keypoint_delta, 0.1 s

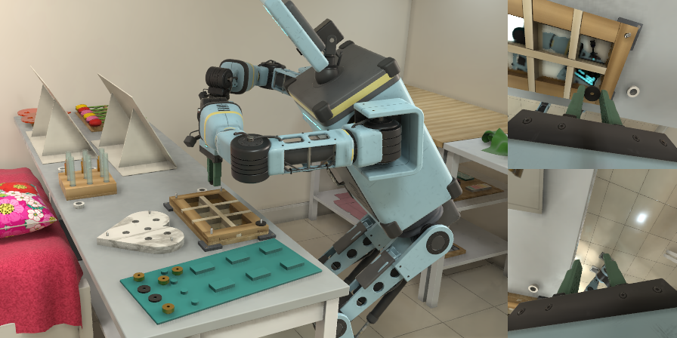R -101 620 2019, 1 100 0, 54 -1 84, 40. L -96 641 1673, 1 100 0, -46 1 89, 28. Base. Camera 727, 1 34 94, 100 -3 0

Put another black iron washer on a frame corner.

R500500500 L502509535511500475487500525 B500500500
